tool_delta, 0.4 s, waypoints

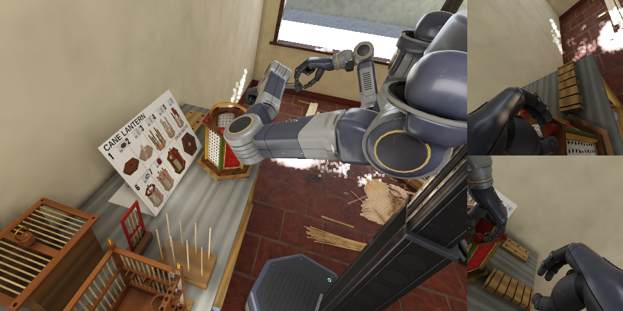R 317 399 954, -35 93 13, -87 -37 32, 27, tips 15 26 124, 24 67 126, 7 67 125, -10 40 66, -21 39 60. L 130 494 841, -14 99 -2, 14 0 -99, 23, tips 15 -28 124, 23 -66 125, 6 -66 125, -10 -42 59, -22 -41 54. Base. Camera 735, 6 65 76, 100 -9 0

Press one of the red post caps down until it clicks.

R500500500500500500501t500500500i500500500m500500500r500500500l500500500 L495500467500500500502t500501500i500499501m500501500r500501506l500501504 B500500500
